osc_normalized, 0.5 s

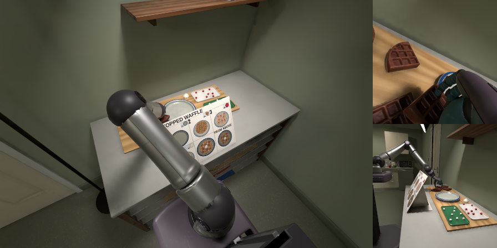R 673 -50 81, 7 -3 -100, 93 -35 8, 35, tips 15 12 125, 14 81 125, 7 44 64, -10 43 56, -22 41 52. Base. Camera 11 117 806, 56 -32 -76, -49 -87 0

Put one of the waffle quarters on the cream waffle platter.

[0.022, -0.242, 0.015, -0.009, -0.004, -0.549, 0.59, 0.000, 0.000, 0.000, 0.000, 0.000, 0.000, 0.000, 0.000, 0.000, 0.000, 0.000, 0.000, 0.000, 0.000, 0.000, 0.000, 0.000, 0.000]
